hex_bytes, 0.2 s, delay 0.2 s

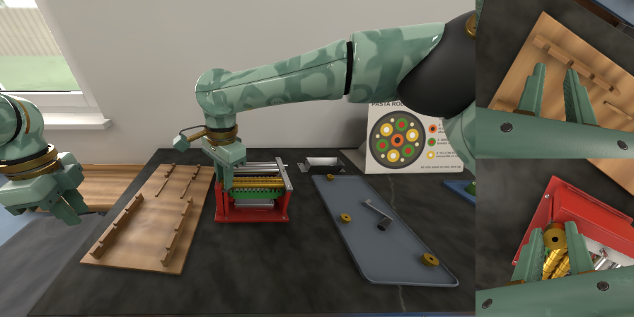R -35 280 306, 0 100 0, -65 0 76, 23. L -345 289 214, -1 100 0, -27 0 96, 22. Base. Head -1 34. Camera 1349, 0 57 83, 100 0 0

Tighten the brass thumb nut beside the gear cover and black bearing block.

7EE8167F67EF7EB488AFF800800800800800800CDE800800800800800
